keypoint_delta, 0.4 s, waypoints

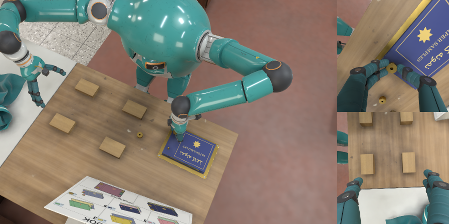R -391 973 534, 29 95 -15, -42 -1 -91, 126, tips 0 -75 145, 12 74 147, -12 74 147. L 85 1080 407, 0 100 1, 21 1 -98, 16, tips 0 17 145, 12 -16 145, -12 -17 146. Base. Camera 1127, 4 91 41, 100 -5 0

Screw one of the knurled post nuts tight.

R500500500t500500500i500500500m500500500 L499500502481500517522500480t500487495i500507498m500510497 B500500500
